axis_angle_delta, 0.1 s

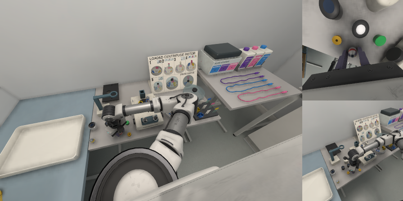R 561 84 802, 0 0 -100, 59 -80 0, 32. Base. Head -17 50. Camera 243 -23 1450, 61 -19 -77, -30 -95 0

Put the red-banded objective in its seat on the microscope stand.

position: 0.0 0.0 0.0; gripper: 0.0
base: 0.0 0.0 0.0
head: 0.1 0.0
